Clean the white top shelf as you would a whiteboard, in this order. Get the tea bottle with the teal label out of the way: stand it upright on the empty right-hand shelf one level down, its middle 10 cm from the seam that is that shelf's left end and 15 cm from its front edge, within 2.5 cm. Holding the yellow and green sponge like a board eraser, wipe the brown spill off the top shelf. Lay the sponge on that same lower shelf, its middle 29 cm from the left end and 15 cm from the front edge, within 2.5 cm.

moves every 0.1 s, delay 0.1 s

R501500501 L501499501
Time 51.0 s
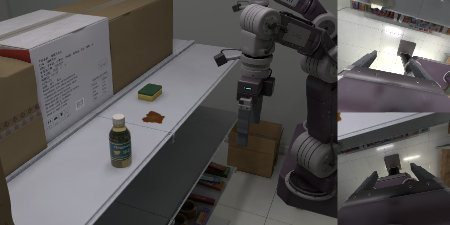C527 R574621582500600500542500591110e628586576 L548622459500600500542500591110e597585484

L498500502500499501500
L494501504501497503500
L487503508503494507500
L479504512504490510500
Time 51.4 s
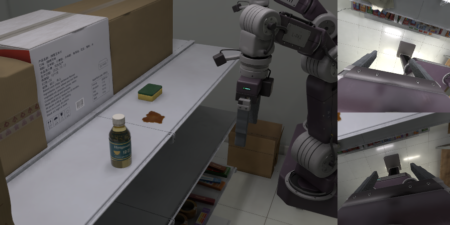C527 R574622582500600500542500591110e628586576 L545623460495600502538500593110e598585485

L473505515504488512500
L470506516504488514500
L469506517504488516500
L468506517503489516500
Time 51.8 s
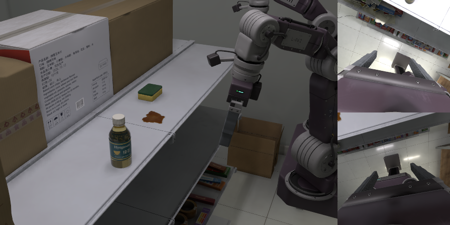C527 R574622582500600500542500591110e628586576 L532626467476597505520500598110e602584488

L467506517502490516500
L465505517502490517500
L463506518502491518500
L461506519501492519500
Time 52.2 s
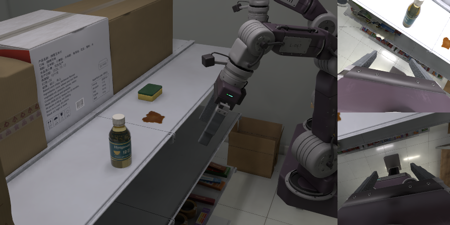C527 R574622582500600500542500591110e628586576 L517629474454589502506500600110e608584490

L459506521501493519500
L457507521500495519500
L456507522500498520500
L457506523500500519500
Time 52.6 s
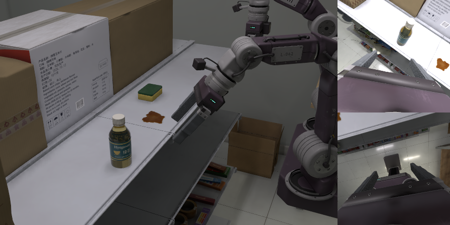C527 R574622582500600500542500591110e628586576 L499632483432573498498501600110e609584489

L465505520500502516500
R500499500 L476503515500503511500
L488501508500502507500
L496500503
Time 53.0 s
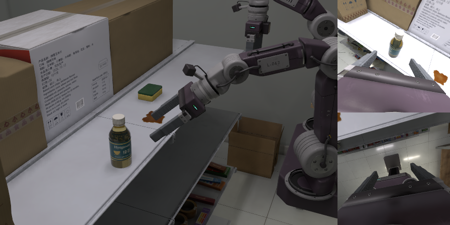C527 R574621582500600500542500591110e628586576 L487634489421561500500500600110e605584489

hold
L502499501
hold
hold
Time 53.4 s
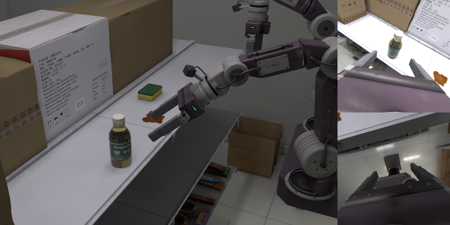C527 R574621582500600500542500591110e628586576 L488634489420560500500500600110e605584489

L496502500
L491506500
L481512500
L470518500
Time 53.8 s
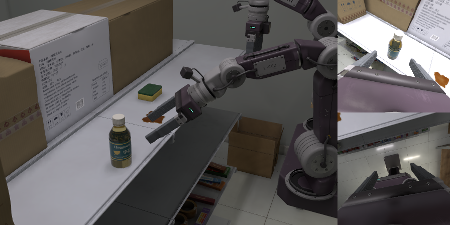C527 R574621582500600500542500591110e628586576 L483637489420560500500500600110e600584489

L462522500
L459523500
L462520500
L469514500
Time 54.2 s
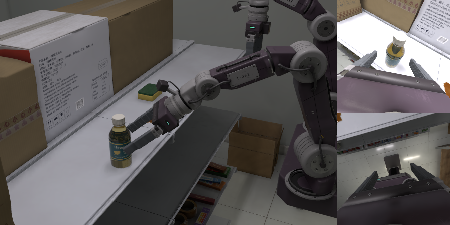C527 R574621582500600500542500591110e628586576 L466647489421561500500500600110e582588489

L478508500
L487504501
L494500501
hold
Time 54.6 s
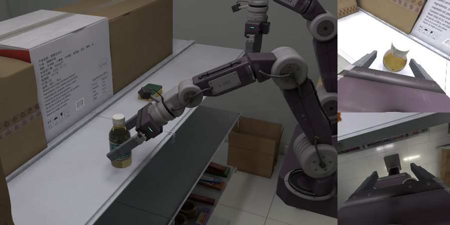C527 R574621582500600500542500591110e628586576 L459650489420561500500500600110e575591489

hold
L502499500500500500460
L501499500500500500460
L501499500500500500460
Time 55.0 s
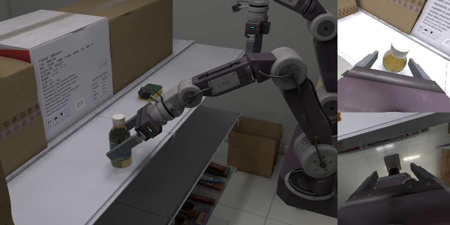C527 R574621582500600500542500591110e628586576 L459649489420560500500500600072e575591489

L501499500500500500472
hold
hold
L502497500
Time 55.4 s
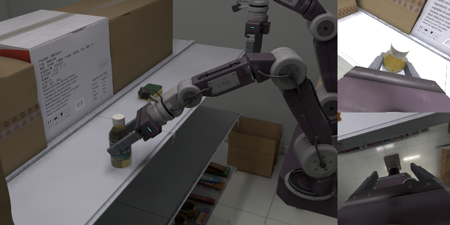C527 R574621582500600500542500591110e628586576 L459649489420560500500500600059e575591489

L502491500
L501484500
L502481501
L503482501500500501500
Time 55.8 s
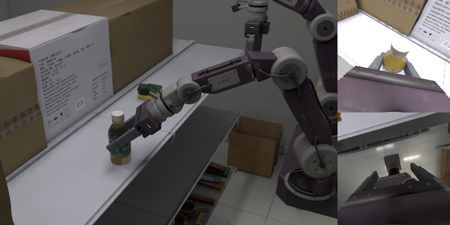C527 R574621582500600500542500591110e628586576 L458645489421561500500500600060e576591489

L503488501
hold
hold
hold
